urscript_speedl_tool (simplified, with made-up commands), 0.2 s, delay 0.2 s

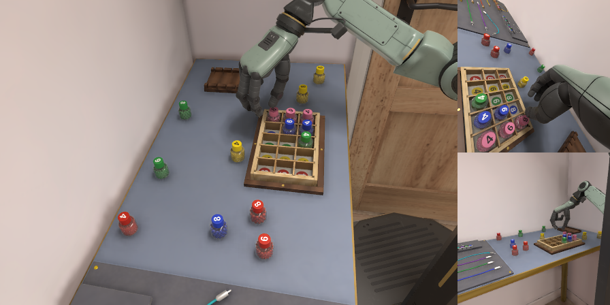R 44 486 633, -5 100 -6, -86 -7 -50, 25, tips 19 34 149, 31 78 150, 8 78 150, -13 48 79. Base. Camera 574, -6 71 70, 100 8 0

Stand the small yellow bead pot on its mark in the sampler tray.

speedl(in_tool([0.045, 0.171, 0.024, 0.03, -0.04, 0.01]), a=5)
rq_move(198)
set_thumb([0.000, 0.000, 0.000])
set_index([0.000, 0.000, 0.000])
set_middle([0.000, 0.000, 0.000])
set_ring([0.000, 0.000, 0.000])
set_base([0.000, 0.000, 0.00])
